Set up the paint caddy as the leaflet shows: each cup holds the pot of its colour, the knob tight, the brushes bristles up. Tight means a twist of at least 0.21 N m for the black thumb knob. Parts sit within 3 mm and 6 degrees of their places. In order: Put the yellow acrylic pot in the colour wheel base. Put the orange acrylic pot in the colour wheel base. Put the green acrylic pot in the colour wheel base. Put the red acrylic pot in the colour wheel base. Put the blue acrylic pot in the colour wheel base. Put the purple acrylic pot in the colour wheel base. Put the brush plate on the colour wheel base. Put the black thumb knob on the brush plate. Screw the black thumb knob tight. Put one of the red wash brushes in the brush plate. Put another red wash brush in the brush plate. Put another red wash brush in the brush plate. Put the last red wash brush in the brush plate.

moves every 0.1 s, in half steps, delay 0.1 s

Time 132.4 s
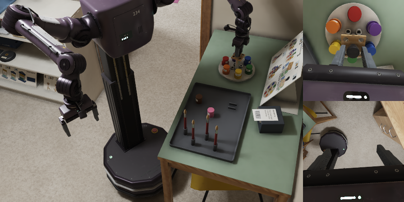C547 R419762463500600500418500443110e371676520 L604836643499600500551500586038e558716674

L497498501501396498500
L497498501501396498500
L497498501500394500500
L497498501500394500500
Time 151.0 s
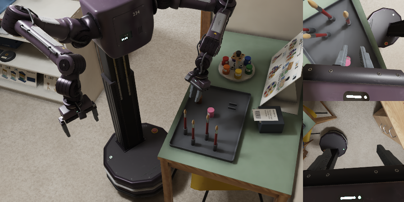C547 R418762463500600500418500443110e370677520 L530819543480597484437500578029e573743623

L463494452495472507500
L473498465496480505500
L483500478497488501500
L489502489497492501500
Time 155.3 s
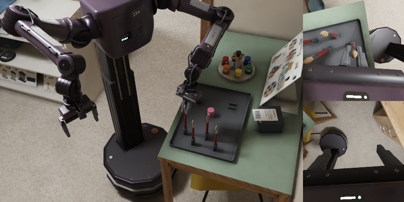C547 R418762463500600500418500443110e370677520 L520822528481595476422501563012e569749609

L532452522499496502500
L550448536499492502500e522464552
L565444546497488503500e523448570
L575446555497486503500e518450583
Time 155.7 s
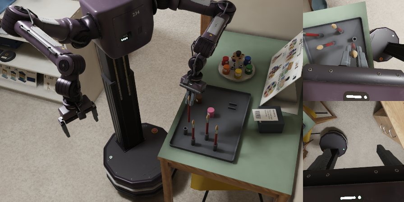C547 R418762462500600500418500443110e370677520 L526811532482595475420500560012e572743615

L578450558497486503500
L580456559497486501500
L582464562497484501500
L581472566497484503500
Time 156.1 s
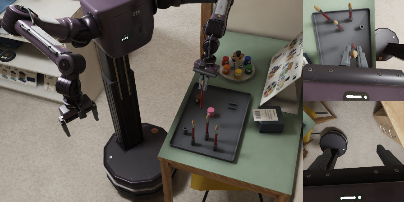C547 R418762463500600500418500443110e370677520 L543800544483594470414500551012e575734636

L579482570497482503500
L577490575497482501500
L575492581496482500500
L569490585497480501500
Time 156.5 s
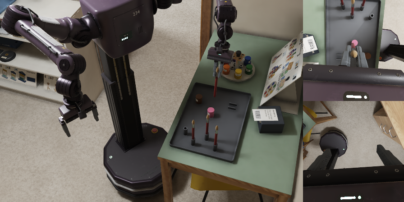C547 R419762463500600500418500443110e370677520 L561796559486593466408500539012e569728657

L563488589498478499500
L558486591500478500500
L550482594502478501500
L549480596503478499500
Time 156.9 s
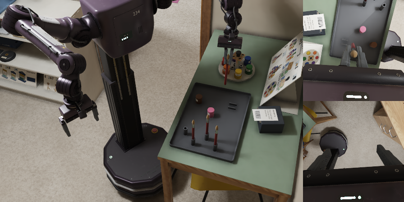C547 R419762463500600500418500443110e371677520 L576794579491592462403500523012e558721675

L546480597503478499500e447484550
L546482599504480500500
L547490600504480500500
L547500600504480500500
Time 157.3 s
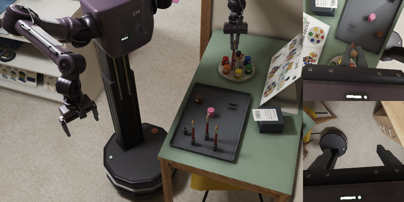C547 R419762463500600500418500443110e371677520 L587789600498593463400500507012e546716687

L546514597504480500500
L543528594506480500500
L542540587506482500500
L538546576504486500500
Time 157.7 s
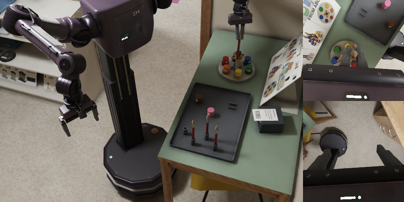C547 R419762463500600500418500443110e371676520 L597792622502594467400500492012e539713691

L528544559504490500500
L517536542503492499500e505510498
L508526523
L502516512501498498500
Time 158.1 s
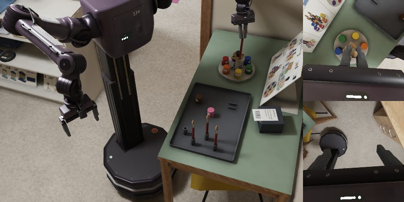C547 R419762463500600500418500443110e371677520 L604802635505595470401500483012e539713691

hold
L497500501
hold
hold
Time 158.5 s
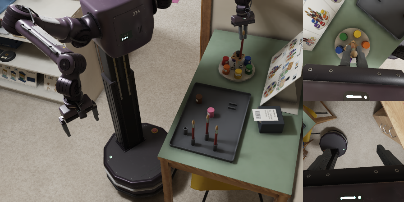C547 R419762463500600500418500443110e371677520 L605805636506595470402500482012e539713691

hold
hold
L496498500
L494498498
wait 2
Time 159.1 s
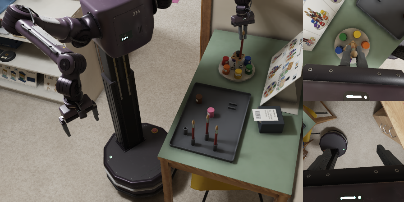C547 R419762463500600500418500443110e371677520 L605805636506595470402500482012e539713691

hold
L497504501
L497508501
hold
L497500501
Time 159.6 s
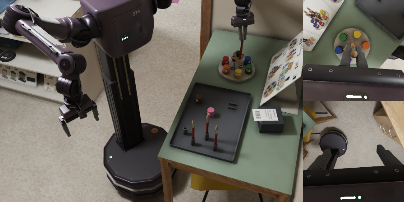C547 R419762463500600500418500443110e371677520 L605806636506595470402500482012e539713691

hold
hold
L497502501
L497506503
L497512503
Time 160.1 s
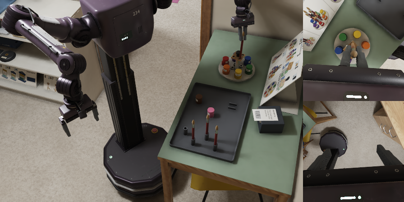C547 R419762463500600500418500443110e371677520 L605806636506595470402500482012e539713691

L497514501
L498508499
hold
hold
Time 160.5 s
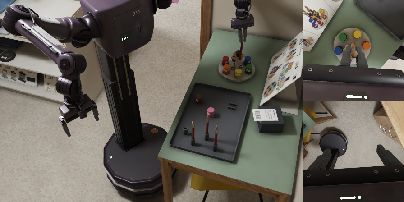C547 R419762463500600500418500443110e371677520 L605809636506595470402500482012e540714690

hold
L497514501
L497532501
L497548501
L497556501
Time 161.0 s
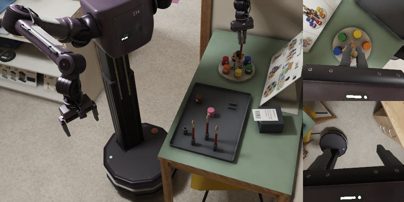C547 R419762463500600500418500443110e371677520 L605813636505595470402500483012e541714690

L497554501
L497548501
L497534503
L497522501
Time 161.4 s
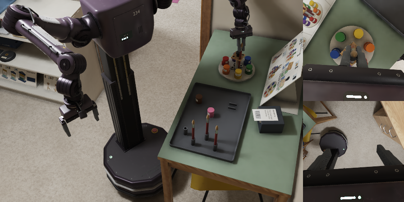C547 R419762463500600500418500443110e371677520 L605826636505595470402500483012e545716687

L497516501
L497514501500500500510
L497508501500500500509
hold
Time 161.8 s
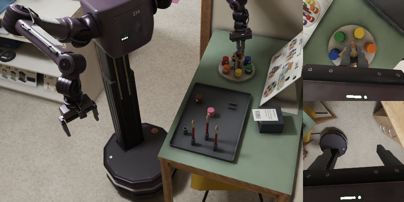C547 R419762463500600500418500443110e371677520 L605830636505595470402500482012e547718686

hold
hold
hold
hold
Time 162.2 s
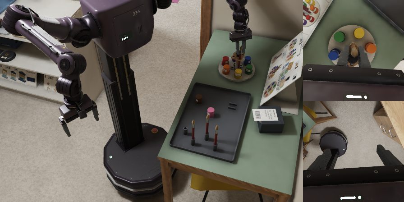C547 R419762463500600500418500443110e371677520 L605830636505595470402500482021e547718686

hold
hold
hold
hold
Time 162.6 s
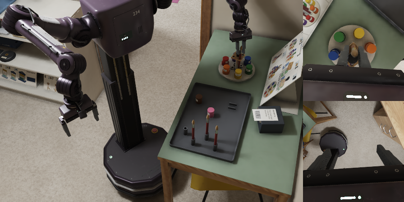C547 R419762463500600500418500443110e371677520 L605830636505595470402500482021e547718686

L495482507
L495464511
L493448517e473492519
L494438519
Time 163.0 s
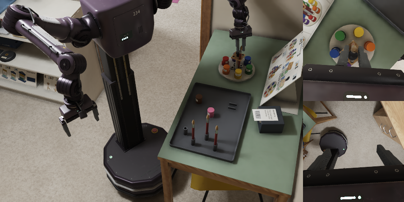C547 R419762463500600500418500443110e371676520 L604825638506595470402500482021e545716687

L491438516
L489440506
L484434481
L475430455
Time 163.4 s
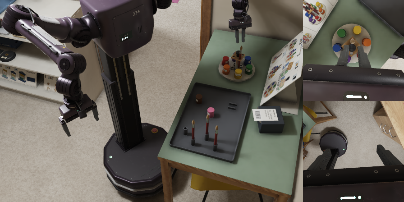C547 R419762463500600500418500443110e371677520 L603811640506595470402500482021e538713691

L468436431500498500500
L464448414
L463468402
L465484397497500501507e541524480
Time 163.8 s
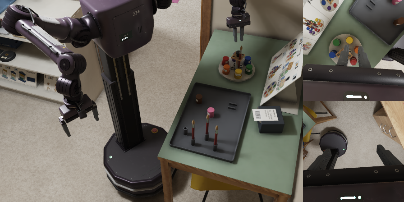C547 R419762463500600500418500443110e371677520 L596798623507595470402501481021e537712692

L466496395e551528471
L465502397e557526461
L466508395
L463510396
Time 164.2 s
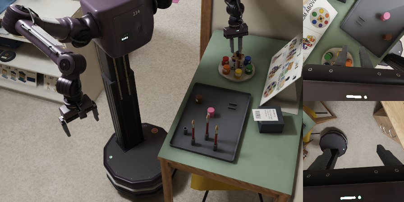C547 R419762463500600500418500443110e371677520 L589798600506595469402500481028e547717686

L460510397500498500500
L457512400
L452514402501498498500
L446518406
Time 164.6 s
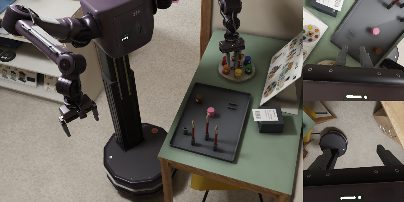C547 R419762463500600500418500443110e371677520 L580801577506595470402500480028e561723672

L440520410498498499500
L437522411
L436522413500498500500e532532396
L436524413e524528389
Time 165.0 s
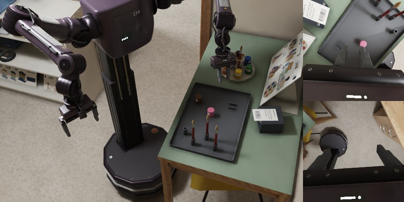C547 R419762463500600500418500443110e371677520 L567806556507595470402500479028e571732653

L436524413
L437526416500498500500
L440524419
L444524425
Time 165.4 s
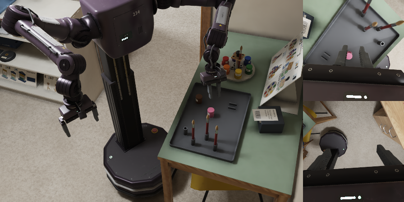C547 R419762463500600500418500443110e370677520 L554812536507595470403500477028e574738628

L456522439
L466518456
L480514475
L490510487
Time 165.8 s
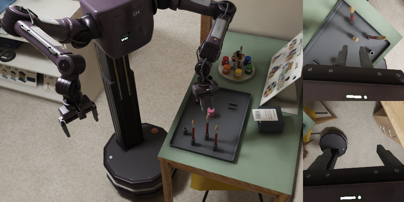C547 R418762463500600500418500443110e370677520 L545817523507595470403501477028e571743611

L497504497
hold
hold
hold
hold
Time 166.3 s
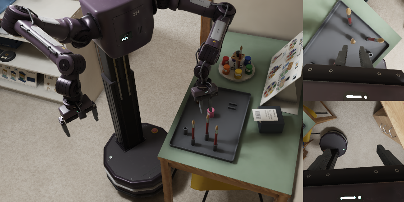C547 R418762463500600500418500443110e370677520 L544818522507595470403501477028e571744609

hold
L502500505
hold
hold
L501498503
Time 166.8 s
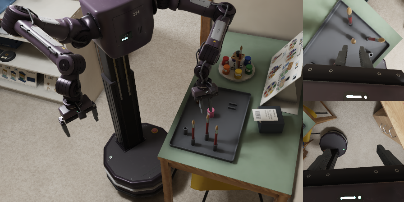C547 R418762463500600500418500443110e370677520 L544818522507595470403500477028e571744609

hold
L502500501500498500500
L502516496
L503534493
L505550489e492516488
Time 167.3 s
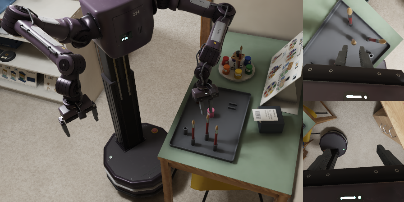C547 R418762463500600500418500443110e370677520 L545821521508595471403501476028e570745609

L506556485e491518485
L505546489e490518487
L502528494497498501500e494510493
Le497504497
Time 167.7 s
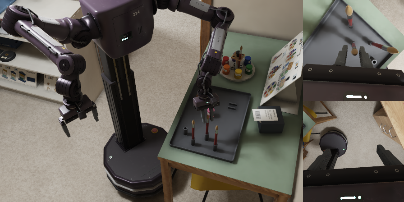C547 R418762463500600500418500443110e370677520 L546831518508595470403500476028e568749606

L499500502
hold
L499498502500500500495
hold
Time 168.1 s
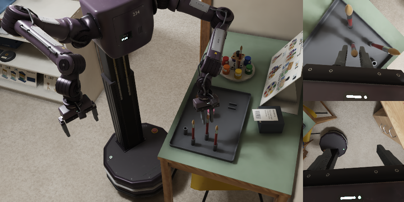C547 R418762463500600500418500443110e370677520 L546832518507595470403500476028e568749606

hold
hold
L501498503500500500495
hold
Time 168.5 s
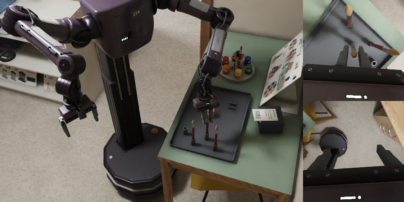C547 R418762463500600500418500443110e370677520 L546832518507595470403500476019e568749606

L500500504500500500495
hold
L501500503500500500496
hold
